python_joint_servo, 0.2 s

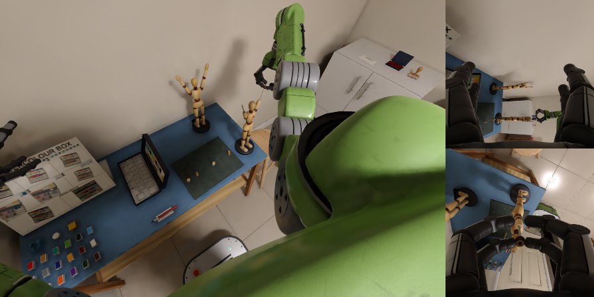R joints 41 63 23 14 133 141 -118, 545 -560 1119, -4 20 -98, -91 -41 -4, 11, tips 18 -14 131, 18 14 131, -18 14 131, -18 -14 131. L joints 34 -23 92 42 99 -91 125, 615 277 1247, 80 -57 -19, -3 -35 94, 126, tips 19 74 147, 18 -74 146, -18 -74 147, -18 74 147. Torso joints 812. Base. Head -33 57. Camera 93 -39 1645, 45 -29 -84, -54 -84 0
right.servo_j([0.717, 1.104, 0.406, 0.241, 2.314, 2.466, -2.067])
right.gripper.move(0.011)
right.move_thumb(0.018, -0.014, 0.131)
right.move_index(0.018, 0.014, 0.131)
right.move_middle(-0.018, 0.014, 0.131)
right.move_ring(-0.018, -0.014, 0.131)
left.servo_j([0.595, -0.403, 1.613, 0.739, 1.722, -1.581, 2.184])
left.gripper.move(0.126)
left.move_thumb(0.019, 0.074, 0.147)
left.move_index(0.018, -0.074, 0.146)
left.move_middle(-0.018, -0.074, 0.147)
left.move_ring(-0.018, 0.074, 0.147)
torso.move(0.812)
base.move(0.000, 0.000, 0.000)
head.move(-0.573, 0.998)

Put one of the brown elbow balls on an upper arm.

right.servo_j([0.717, 1.105, 0.404, 0.241, 2.314, 2.466, -2.067])
right.move_middle(-0.018, 0.011, 0.129)
right.move_ring(-0.018, -0.011, 0.129)
left.move_thumb(0.019, 0.075, 0.147)
head.move(-0.571, 0.998)
